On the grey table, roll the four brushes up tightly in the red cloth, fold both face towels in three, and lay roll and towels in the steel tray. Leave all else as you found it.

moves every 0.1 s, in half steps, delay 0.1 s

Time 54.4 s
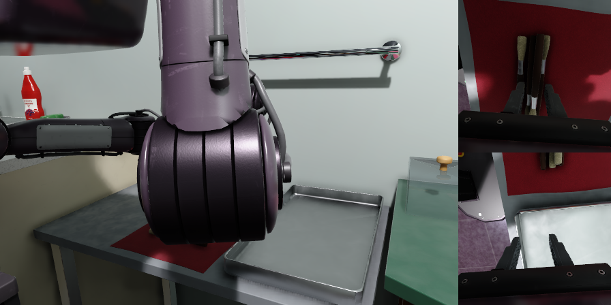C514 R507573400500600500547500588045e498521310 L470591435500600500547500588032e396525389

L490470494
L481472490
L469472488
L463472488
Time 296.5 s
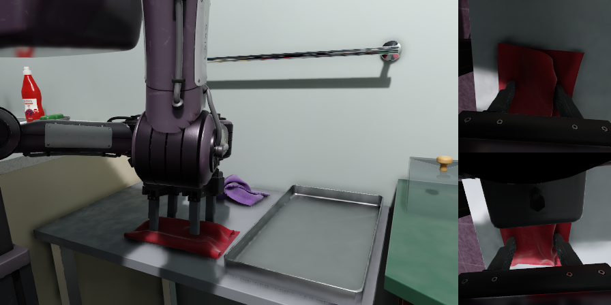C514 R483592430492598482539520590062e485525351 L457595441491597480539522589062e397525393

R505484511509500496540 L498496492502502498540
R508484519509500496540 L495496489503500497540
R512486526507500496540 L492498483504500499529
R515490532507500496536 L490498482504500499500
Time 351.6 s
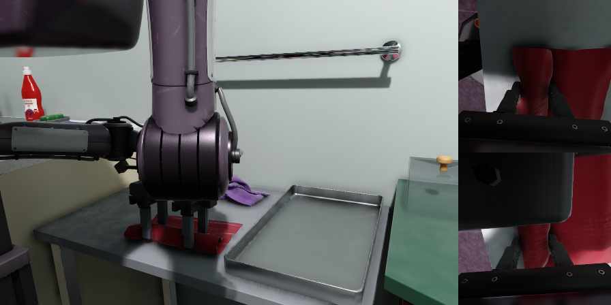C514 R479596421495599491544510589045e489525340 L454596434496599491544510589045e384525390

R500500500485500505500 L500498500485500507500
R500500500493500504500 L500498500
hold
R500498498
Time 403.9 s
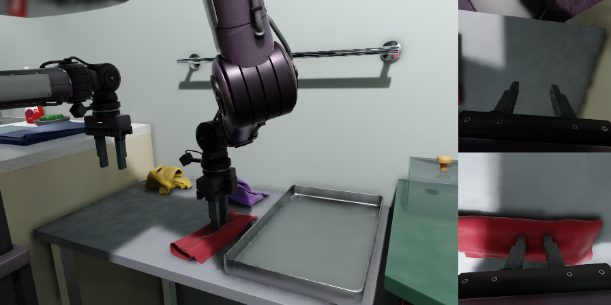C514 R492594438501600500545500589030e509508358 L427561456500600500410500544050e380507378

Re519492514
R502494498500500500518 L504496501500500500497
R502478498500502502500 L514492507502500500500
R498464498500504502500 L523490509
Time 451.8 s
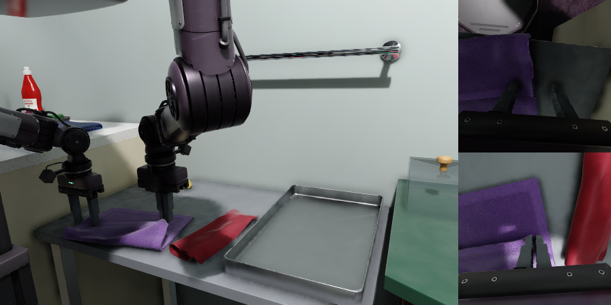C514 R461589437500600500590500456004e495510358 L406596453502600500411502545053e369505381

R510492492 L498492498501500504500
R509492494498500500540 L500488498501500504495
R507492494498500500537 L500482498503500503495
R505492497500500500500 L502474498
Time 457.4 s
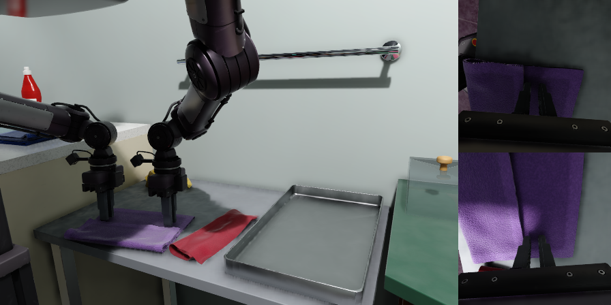C514 R461596445498600492528508596012e499501384 L418596458497600492528509596012e369507404

hold
hold
R501500494500500500508 L501500494502500498505
R498500490500498502515 L500500492502498498509
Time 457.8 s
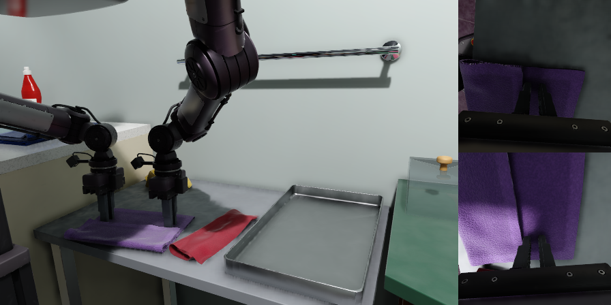C514 R461597446498600493529508596012e499500385 L418597458497600492528508596012e368507404

R497498488502498502500 L500500492502498500500
R499498488504500499523 L500500492502500500514
R500500490 L498500492504502499500
R498500490502500500530 L498500492504500499507
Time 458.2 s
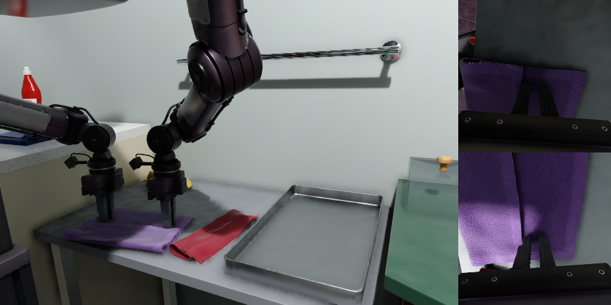C514 R461597444498600494528506596012e500502382 L418597456498600493528507596022e366506403

R498498490502500500500 L499500494
R498498490502500500500 L499500494502500500500
hold
hold
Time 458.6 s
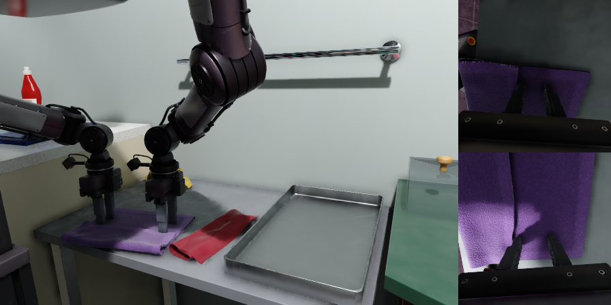C514 R460597442498600495528505596042e501502380 L418597455499600496528504596029e364505402

hold
R502490498502500500500 L498488492500500500510
R502480498504500499503 L498478490502500500500
R502478498504502499500 L498478492504500499500
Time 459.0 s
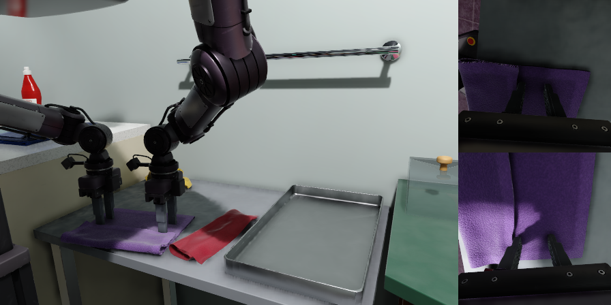C514 R460596442498600496528505596042e502503380 L417597455499600496528504596029e363505401

R500482498504502499500 L499484496504500499514
R502490502 L503490503
R504496507 L504494509
R505496515502498498500 L505496515
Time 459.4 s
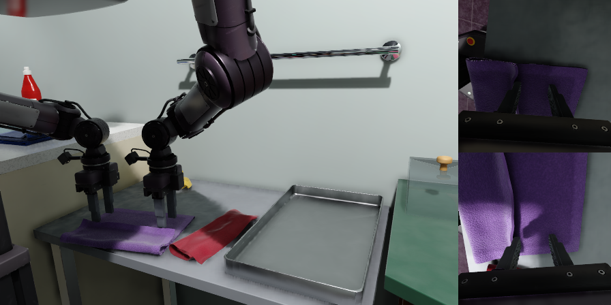C514 R460592442499600499529501596045e503503378 L417593454500600498528502596043e362505399

R506496519 L507496523502500500500
R509498525502500500500 L511496530
R511498532 L512498536
R512496536 L513498542
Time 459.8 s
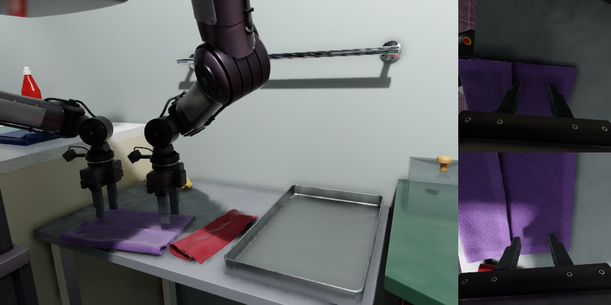C514 R462592446500600499528501596045e502502381 L418592459500600499528501596043e364506402

R512496536 L516498544502500500500
R507498523502500500500 L510498528
L504498507
hold
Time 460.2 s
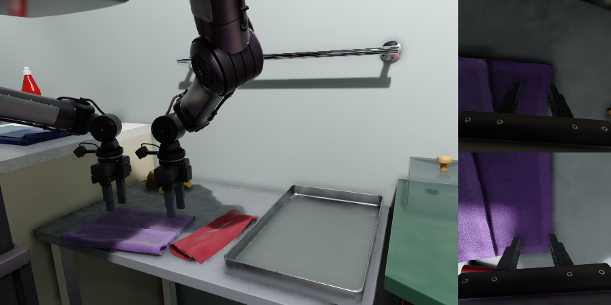C514 R464592454500600500528500596045e501499387 L421592468500600499528501596043e369506408

hold
R502504498500500500495 L500504498500500502496
R502512502 L500510500
R503514503 L500512502
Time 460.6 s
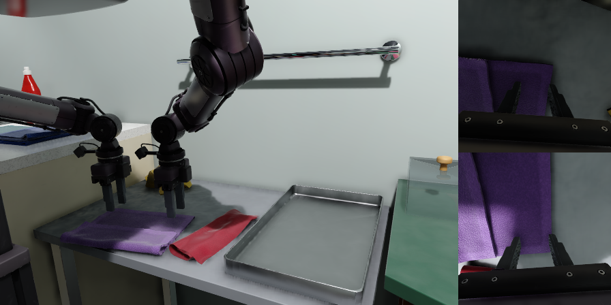C514 R464592454500600500528500596045e501499387 L421592468500600500528500596043e369506409

R502512502 L500512500502500500500
R502512500 L502512498
R502512498 L501512496
hold
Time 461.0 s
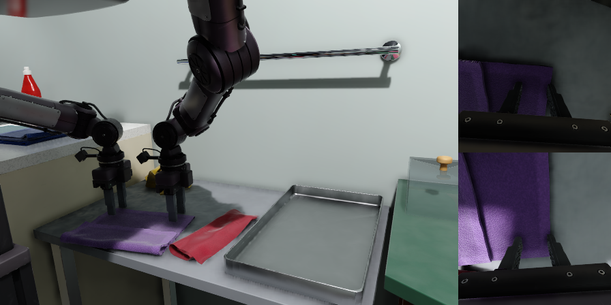C514 R464596455500600500528500596040e499498388 L421596469500600500528500596039e368506410

R500500500
L500498500
hold
hold
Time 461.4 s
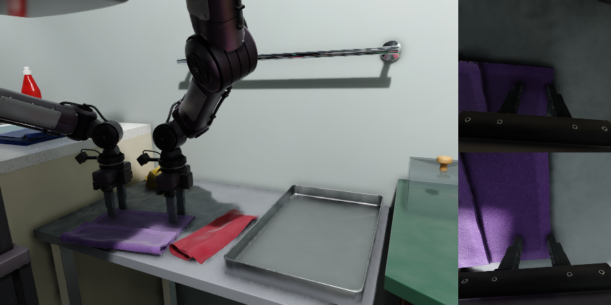C514 R464597455500600500528500596040e499498389 L421597469500600500528500596039e368506411

R501500496 L502500498
R501504496 L502502498
R502504498 L502502498
R502504498500500502497 L500504498500500500497
hold
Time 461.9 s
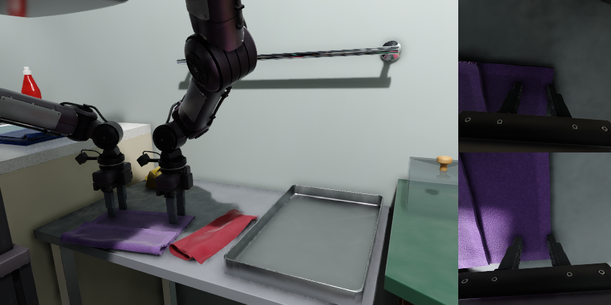C514 R464597455500600500528500596040e498498389 L421597469500600500528500596039e368506411

L502502498500500500497
L502502498500500500497
hold
R502502498500500500497 L500502498500500500497
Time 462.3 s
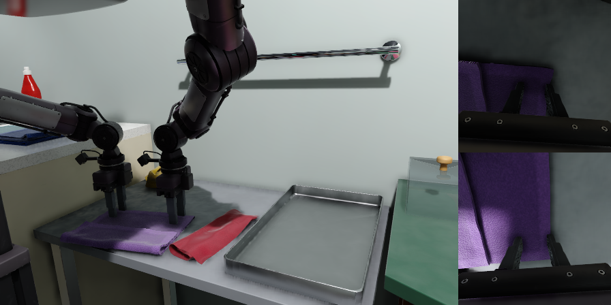C514 R464597455500600500528500596037e498498389 L421597469500600500528500596034e369506411

hold
R501502496500500500497 L500504498500500500497
hold
R502502498500500500497 L500502498500500500497
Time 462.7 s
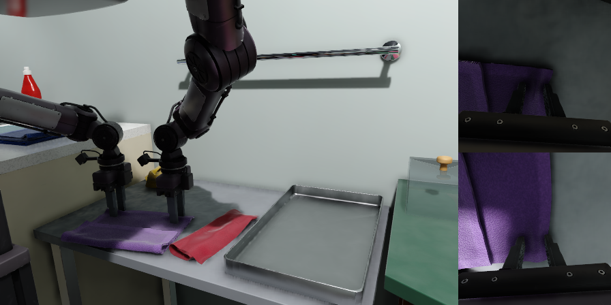C514 R464597455500600500528500596032e498498389 L421597469500600500528500596028e369506411

hold
R502502498500500500497 L500502498500500500497
hold
R501502496500502500497 L500502498500500502497
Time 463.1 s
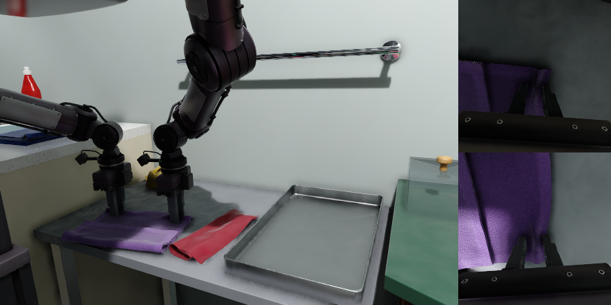C514 R464597455500600500528500596026e498498389 L421597469500600500528500596023e369506411

hold
R501502496500500500497 L500504498500500500497
hold
R502502498500500500497 L499502496500500500497
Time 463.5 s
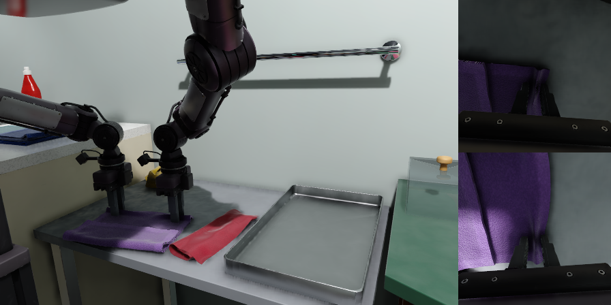C514 R464597455500600500529500596020e498498389 L421597469500600500528500596017e369506411

hold
R502504498500500500497 L500504498500500500497
R502502498
R501502496500500500497 L500502498500500500497
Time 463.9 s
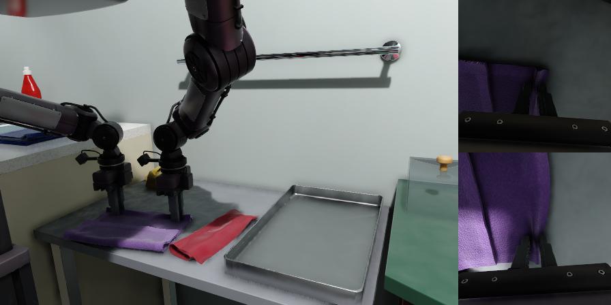C514 R464597455500600500528500596015e498497390 L421597469500600500528500596012e369506411

hold
R502502498500500500497 L499504496500500502497
hold
R501502496500500500497 L499502496500500500497
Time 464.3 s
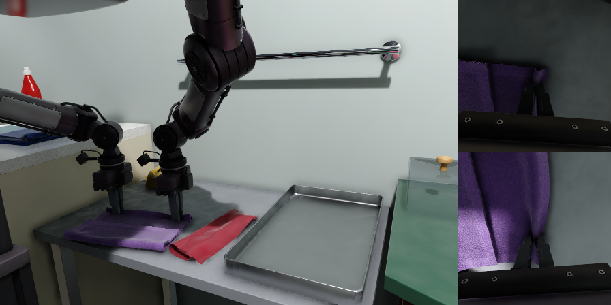C514 R464597455500600500528500596010e498497390 L421597469500600500528500596006e369506411

hold
R503502495500500500497 L499504496
hold
hold
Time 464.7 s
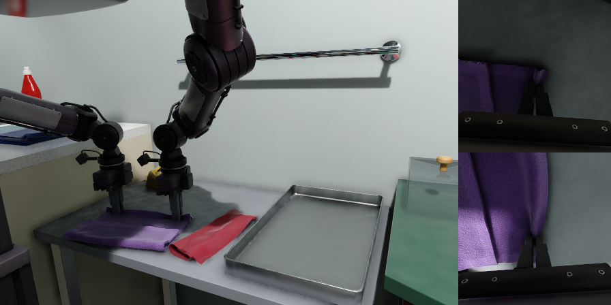C514 R464597455500600500528500596004e498498390 L421597469500600500528500596004e369506411

L499504496500500500506
R501504496
R501504496500500500506
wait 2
R501502496
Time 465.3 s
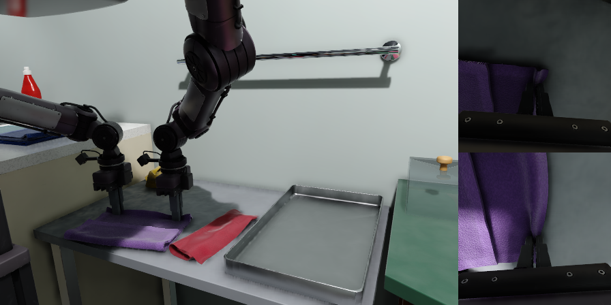C514 R464597455500600500528500596004e498497390 L421597469500600500528500596004e369506411

hold
L499502496
hold
R503504495 L499504496
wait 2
R506498507502502500500 L504498507502500502500
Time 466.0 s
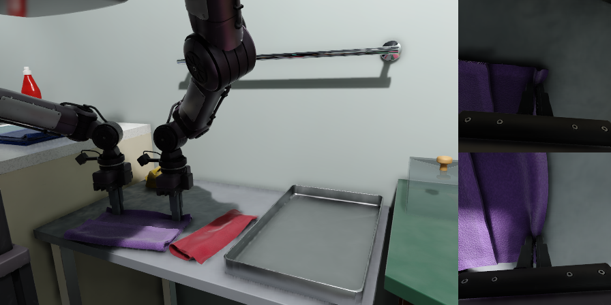C514 R464597455500600500528500596004e498497390 L421597469500600500528500596004e369506411

R510494518504502499500 L506494519
R509488521506500499500 L507488523504500499500
R505482515505500497500 L505484513506500499500
R505478503507500496500 L500478502510500498500
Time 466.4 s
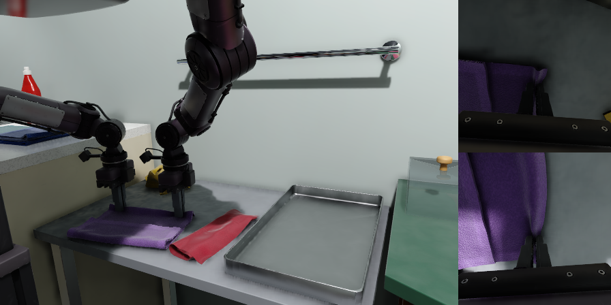C514 R466596459501600503528497596004e498497391 L423596473500600502528498596004e370506413

R501476494512500497500 L498474492512500497500
R497474484514500497500 L499470486511500495500
R496472482512500497500 L496470482511500495500
R496474482511500495500 L496474482512500497500
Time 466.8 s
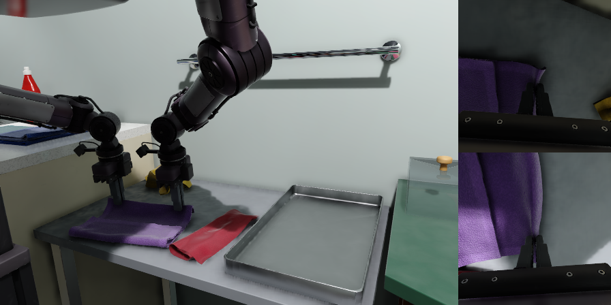C514 R465590458503599511528489595004e504499386 L422590471503599510528489595004e364504410

R496478482511500495500 L496478482512500497500
R496482482514500497500 L494480483514500497500
R496484480516500497500 L495482479515500495500
R493486477515500495500 L496484474515500495500
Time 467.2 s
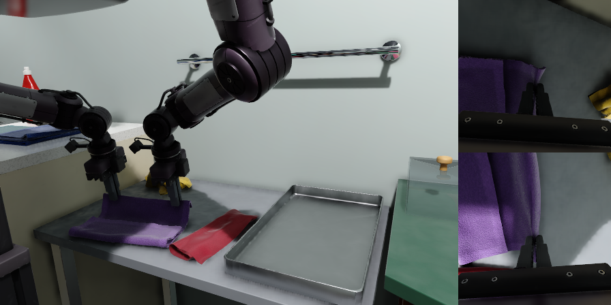C514 R465586455506598519528481594004e510501379 L421586468504598518528481594004e355501406

R492488475515500495500 L496486474515500495500
R494490475516500497500 L492488475517500494500
R495490477516500497500 L492490475518500496500
R495492479517500494500 L494494475516500497500
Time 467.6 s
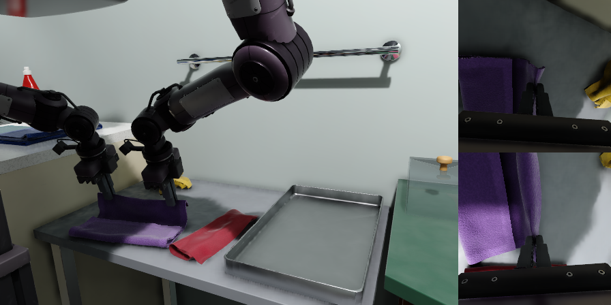C514 R463584450509595530527469591004e517501375 L420583463508595530527469591004e344493406

R495494477517500494500 L494496475515500495500
R494500473518500496500 L494498475519500494500
R492502473520500496500 L492502473521500495500
R492506473521500493500 L492504471521500495500
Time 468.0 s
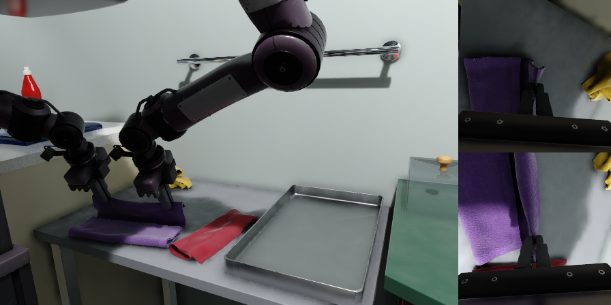C514 R461583445512590541526457586004e523497376 L418582458512590541525457587004e338488409

R492506473521500493500 L492506473521500493500
R494508475521500493500 L493508477521500493500
R495510479521500493500 L495510479521500493500
R496510480517500494500 L496510480520500496500
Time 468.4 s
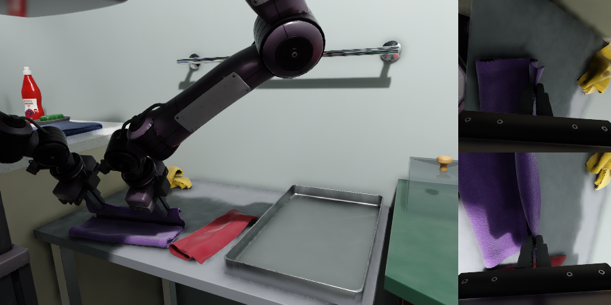C514 R460585439517581556523441577004e524493384 L416584452517581556523442578004e338488407

R498510482515500495500 L494510483518500496500
R497510484515500495500 L497510484515498495500
R497510488516500497500 L497510488515498495500
R498510490516500497500 L498510490516500497500
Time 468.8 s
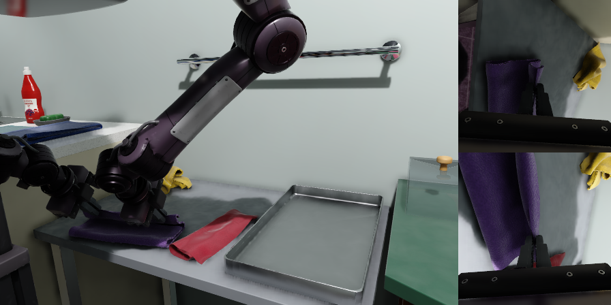C514 R459587436520573566521431570004e518491391 L415586448519573565520432570004e340491402

R500510492513500495500 L500510490514500497500
R499506494507500496500 L501506494510500498500
hold
hold
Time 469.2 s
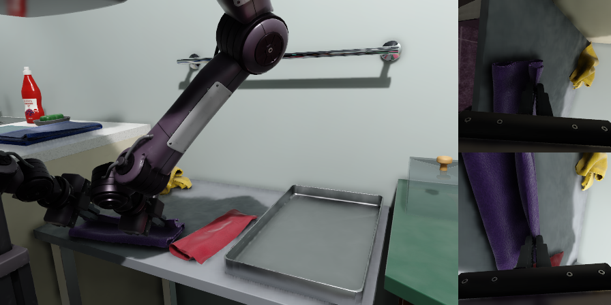C514 R458589435522567571519426564004e511492394 L415588447520567571519426564004e344494399

hold
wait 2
R499498494502498502500 L498500492
R497496488500498502521 L497500488498500498521
R498490490495500503500 L498492490494500499500
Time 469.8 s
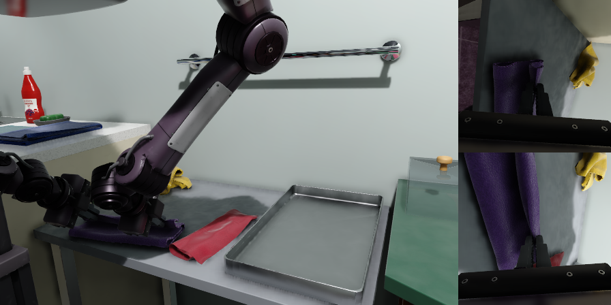C514 R458589434521567571519426564004e511492394 L415589447521567571519426564004e344494399

R499484494488500503538 L499484494488500503538
R500486492482500504500 L498486492483500506500
R497490486477500507540 L499490486477500507540
R496494482474500510531 L497492484473500508538
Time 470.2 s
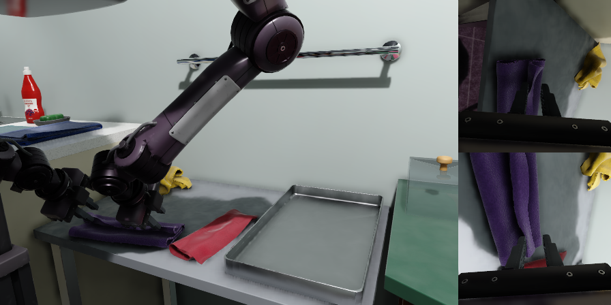C514 R458586433519575563521434572034e517491391 L414586445519575563521434572027e340491401

R496496480472500510525 L496496482469500509532
R496498480469498509500 L496498480469500509500
R494500483471498508504 L496500480469502509507
R497502488473500508500 L497504486471500508500
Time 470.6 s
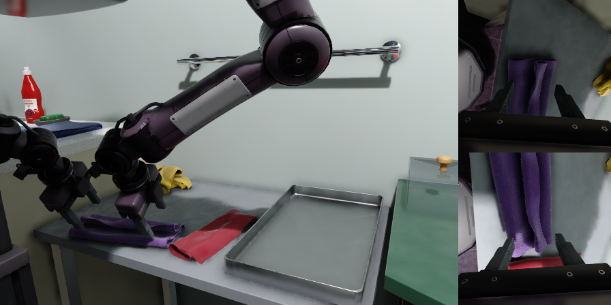C514 R456586429513588545525453585070e525496378 L413586441514588545525453585070e336486405

R501504496475500508500 L499504494475500508500
R504504499485500505500 L500502498485500505500
hold
L501498496
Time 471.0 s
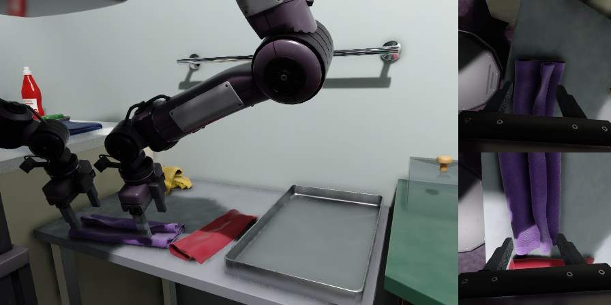C514 R456587428508595532526467591070e523501367 L413586441509595531527468591070e335485406

R500498498
R500498498500500500520 L502500498500500500520
R504502501494502501500 L499504504494500501500
R511508502490502502500 L496508509490500502500
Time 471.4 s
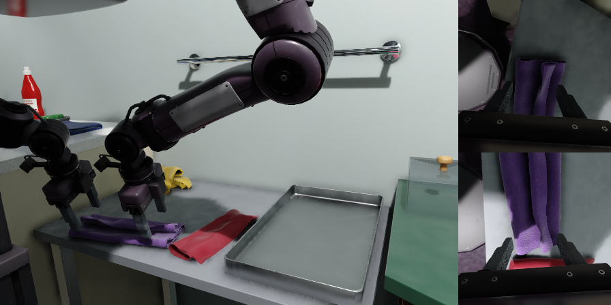C514 R456586428508595531526468591070e523501367 L413587440509595530527468591070e335485406

R511512502488500503500 L493512508489502505500
R509512502488500503500 L495512505489502505516
R504514499492502502495 L499514504492500502500
R502516500496502501500 L500516500496500501500
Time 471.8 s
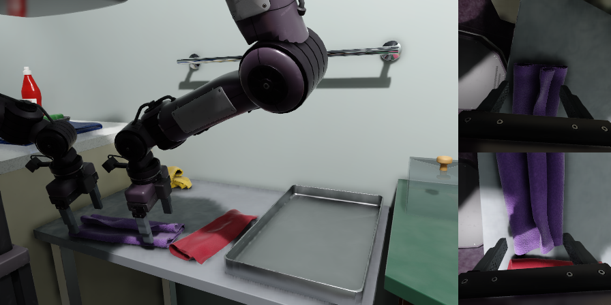C514 R458589429507597523528476593090e519504363 L412589443507597522528477593089e336487405

R502518500496500501500 L502518498498500500500
R502518500 L502518500498500500500
R502516498498500500500 L502514500496500501500
R502512498498500500488 L500510498498500500488
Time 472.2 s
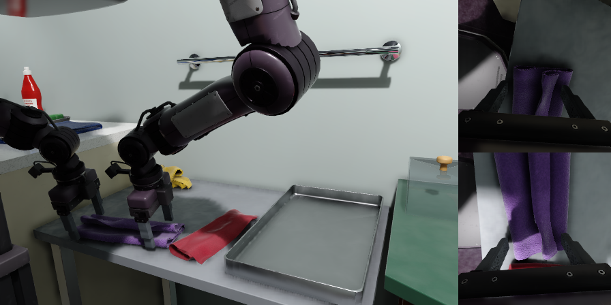C514 R459593429506598520528479594085e517504364 L412593443507598520528479594086e339489405

R499506494500500500500 L498506492502500500500
R497502488506500499490 L497502488506500499489
R497498486508500498500 L497500484508500498500
R497498484510500498490 L497498484508500498490
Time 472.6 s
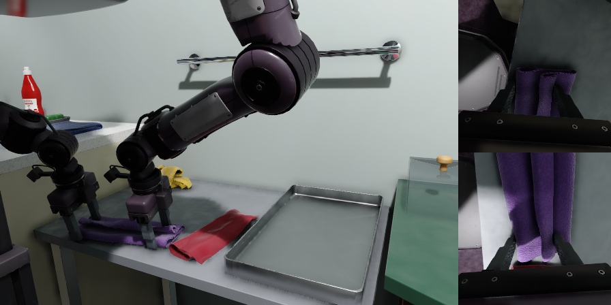C514 R458595428507598521528478593063e517504365 L412595442507598521528478593062e339489405

R497498486512500497500 L497498486510500498500
R497500486512500497490 L497500488514500497490
R497500486512500497500 L499500488513500495500
R497498488513500495490 L497498486513500495492
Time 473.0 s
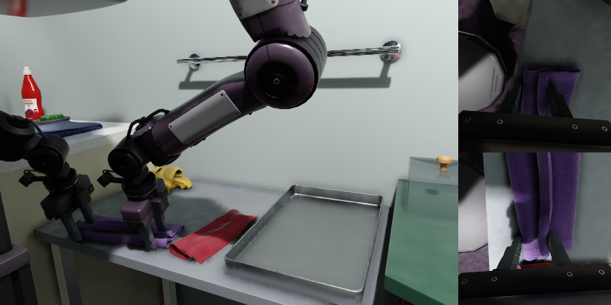C514 R457595425509595529528469591043e520502366 L411595439509595530527469591042e337487405

R497498486513500495492 L497498486514500497500
R497498486512500497500 L497498486512500497497
R497498486 L497496486
R497496488498500500500 L495496489500500500500
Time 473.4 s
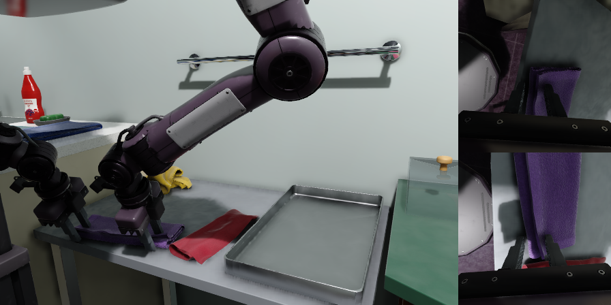C514 R457595423512592538527461588033e522500370 L410595436512592537526461588031e336487404

R498496492498500500497 L498496492
hold
R502500498
hold
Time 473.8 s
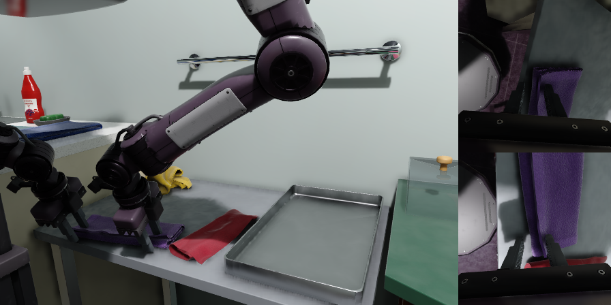C514 R456594422511592537527461588032e523500369 L409594435511592537526461588031e336486404

hold
hold
R503498493498500500500 L502500498498500502500
R506498490 L502498498
R510500488498498500500
